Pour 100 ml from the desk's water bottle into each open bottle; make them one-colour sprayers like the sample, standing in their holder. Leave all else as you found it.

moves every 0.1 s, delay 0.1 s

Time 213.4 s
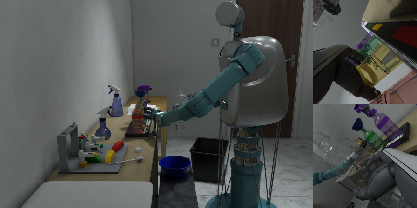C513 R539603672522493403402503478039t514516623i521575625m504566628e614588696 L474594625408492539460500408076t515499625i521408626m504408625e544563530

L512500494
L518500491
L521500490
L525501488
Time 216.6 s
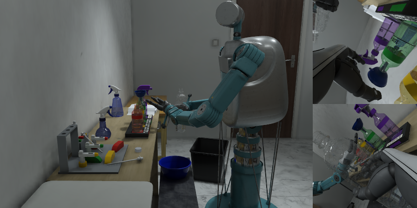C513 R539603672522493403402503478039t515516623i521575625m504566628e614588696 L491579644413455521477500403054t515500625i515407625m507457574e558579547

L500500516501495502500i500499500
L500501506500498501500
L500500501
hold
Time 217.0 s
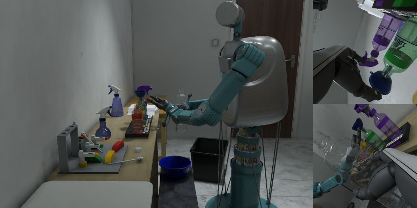C513 R539603672522493403402503478039t515516623i521575625m504566628e614588696 L491578647414452516482500402054t515500625i515406625m506456575e559580553

hold
L492496501t500498500i500502500
L484492503500500499500t500496500i500504500m500500499
L479489504t500499500i500502500
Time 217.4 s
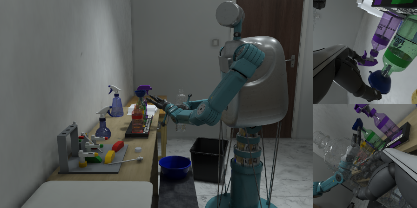C513 R539603672522493403402503478039t515516623i521575625m504566628e614588696 L487577648413453516482500402052t516499625i515408625m506456575e557578554

L479489504t500497500i500503500
L482490503t500501500i500499500
L486491503m500500501
L489493502
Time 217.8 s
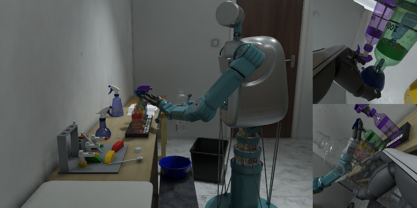C513 R539603672522493403402503478039t515516623i521575625m504566628e614588696 L480573649413453516482500402051t516498625i515408625m506456574e552575556

L491494502
L494496501t499500500
hold
L500500500
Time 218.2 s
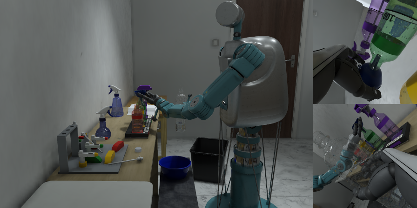C513 R539603672522493403402503478039t515516623i521575625m504566628e614588696 L477571650413453516482500402051t515499625i515408625m506456575e551573557

Lt500498500i500502500
Lt500496500i500505500
Lt500496500
Lt500496500i500505500
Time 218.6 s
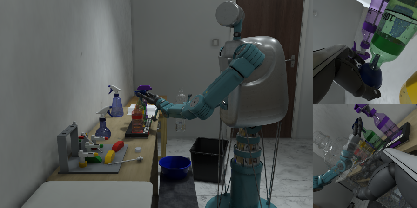C513 R539603672522493403402503478039t515516623i521575625m504566628e614588696 L477571650413453516482500402046t515496625i515412625m506456575e551573557

Lt500496500i500505500
Lt500496500i500505500
Lt500496500i500505500
Lt500498500i500502500m500500499
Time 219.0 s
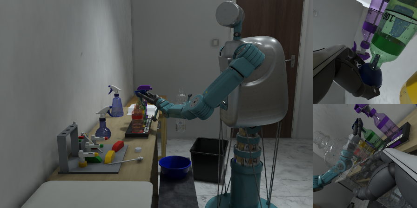C513 R539603672522493403402503478039t515516623i521575625m504566628e614588696 L477571650413453516482500402042t515493624i515416625m506456575e551573557

Lt500494500i500506500m500500498
Lt501490500i501510500m500500497
Lm500500497
Lt501489499i501511499m500500497
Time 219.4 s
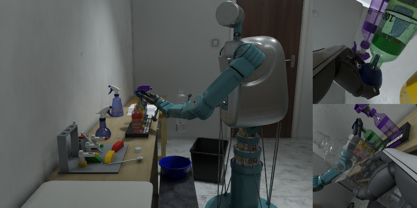C513 R539603672522493403402503478039t515516623i521575625m504566628e614588696 L477571650413453516482500402040t515492625i515417626m506456572e551573557

Lm500500497
Lm500500497
Lt500489500m500500497
hold
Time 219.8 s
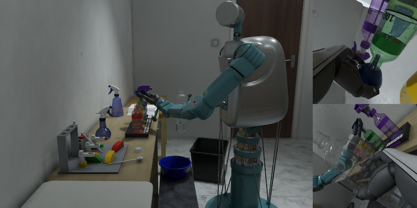C513 R539603672522493403402503478039t515516623i521575625m504566628e614588696 L477571650413453516482500402039t515492624i515418625m506456568e551573557

Lm500500497
L500499500
L500494500m500500497
L500487500
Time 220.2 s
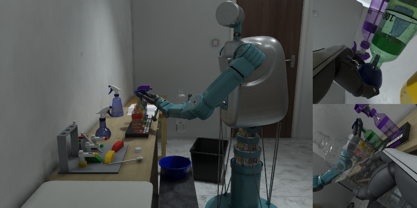C513 R539603672522493403402503478039t515516623i521575625m504566628e614588696 L477570650413453516482500402039t515492625i516418625m506456565e551573557

L500481500e503503496
L500479500m500499498
L500481499
L500483499
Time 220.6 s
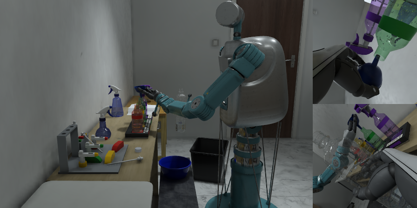C513 R539603672522493403402503478039t515516623i521575625m504566628e614588696 L477562650413453516482500402040t515492625i516418625m506455563e551574556

L501490500
L500496500
hold
L500500500
